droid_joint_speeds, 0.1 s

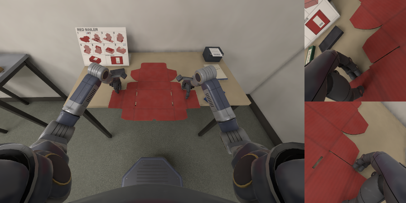R joints 38 43 -52 90 26 -87 21, 552 -216 781, -13 0 -99, 99 0 -13, 74, tips 15 2 125, 24 91 125, 6 92 125, -10 40 66, -21 39 60. L joints 41 51 -62 84 34 -81 25, 575 224 777, -13 0 -99, -99 0 13, 20, tips 15 -29 124, 23 -64 126, 6 -64 125, -10 -40 66, -21 -39 59. Torso joints 468. Base. Head 0 55. Camera 105 0 1318, 57 0 -82, 0 -100 0

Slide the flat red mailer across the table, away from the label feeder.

[0.04, -0.04, -0.01, 0.06, -0.01, -0.02, -0.01, 0.23, 0.000, 0.000, 0.000, 0.000, 0.000, 0.000, 0.000, 0.000, 0.000, 0.000, 0.000, 0.000, 0.000, 0.000, 0.000, 0.05, -0.04, -0.02, 0.09, -0.02, -0.04, 0.01, 0.79, 0.000, 0.000, 0.000, 0.002, 0.005, -0.010, 0.000, 0.000, 0.000, 0.000, 0.000, 0.000, 0.000, 0.000, 0.000, 0.000, 0.000, 0.000, 0.00, 0.00, 0.00]
